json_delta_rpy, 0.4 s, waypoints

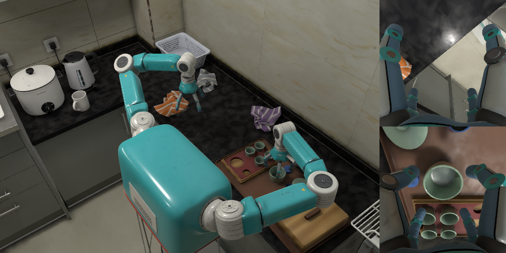R 476 -113 85, 0 0 -100, -64 77 0, 86, tips 0 -50 123, 50 0 124, 0 49 123, -50 0 123. L 339 332 242, 0 1 -100, 0 -100 -1, 126, tips 0 73 123, 73 0 123, 0 -73 123, -73 0 123. Base. Camera -329 -707 1259, 39 61 -69, 81 -59 -7

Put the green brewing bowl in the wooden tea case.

{"right": {"position": {"x": 0.2, "y": -0.1, "z": -40.0}, "thumb": {"thumb_x": 0.0, "thumb_y": -0.2, "thumb_z": 0.0}, "index": {"index_x": 0.4, "index_y": 0.0, "index_z": 0.0}, "middle": {"middle_x": 0.0, "middle_y": 0.2, "middle_z": 0.0}, "ring": {"ring_x": -0.4, "ring_y": 0.0, "ring_z": 0.0}}, "left": {"position": {"x": 0.0, "y": -0.1, "z": 0.0}}}
